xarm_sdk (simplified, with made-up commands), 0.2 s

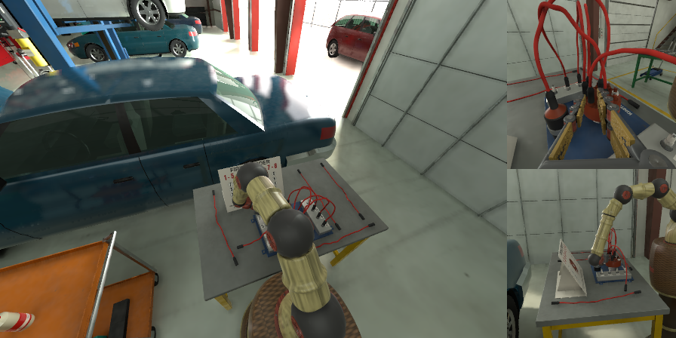R 477 -171 121, -45 -85 -27, -88 47 -1, 25. Base. Camera 57 165 1010, 66 -23 -72, -32 -95 0
arm.set_servo_cartesian([477.1, -171.0, 120.9, -178.2, -74.4, -119.8])
arm.set_gripper_position(161)
base.move(0.0, 0.0, 0.0)

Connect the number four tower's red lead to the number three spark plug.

arm.set_servo_cartesian([492.4, -131.3, 125.4, -178.5, -71.4, -119.5])
base.move(0.0, 0.1, 0.0)
